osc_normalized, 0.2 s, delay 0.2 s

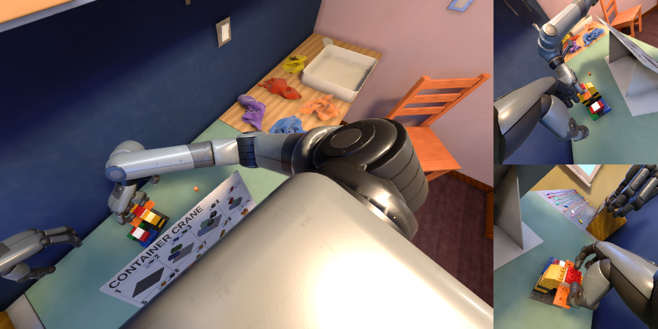R 479 120 129, -2 2 -100, -24 97 2, 14, tips 17 25 107, 26 67 109, 6 45 65, -13 42 58. L 422 276 251, -2 -2 -100, -38 92 -1, 50, tips 17 -13 124, 27 -80 124, 6 -80 125, -13 -40 67. Base. Camera 98 -46 738, 38 -34 -86, -66 -75 0

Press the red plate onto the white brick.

[-0.002, 0.003, 0.043, 0.000, 0.000, 0.000, 1.00, 0.000, 0.000, 0.000, 0.000, 0.000, 0.000, 0.000, 0.000, 0.000, 0.000, 0.000, 0.000, 0.000, 0.000, 0.000, 0.000, 0.000, 0.000, -0.05, 0.000, 0.000, 0.000, 0.000, 0.000, 0.000, 0.000, 0.000, 0.000, 0.000, 0.000, 0.000, 0.000, 0.000, 0.000]
